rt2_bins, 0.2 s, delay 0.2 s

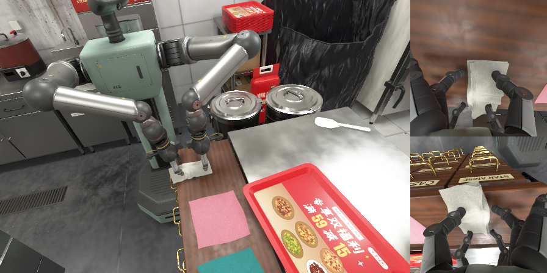R 439 147 8, 1 24 -97, -100 0 0, 49, tips 0 -34 145, 23 101 131, 0 33 147, -23 101 130. L 439 251 7, 0 1 -100, 100 1 0, 50, tips 0 34 145, 23 -103 129, 0 -33 147, -23 -102 130. Camera 1073 215 729, -74 7 -67, 19 98 -11

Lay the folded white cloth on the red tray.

0 124 128 128 128 128 128 154 128 128 128 128 128 128 128 128 128 128 128 128 125 128 128 128 128 128 154 128 128 128 128 128 128 128 128 128 128 128 128
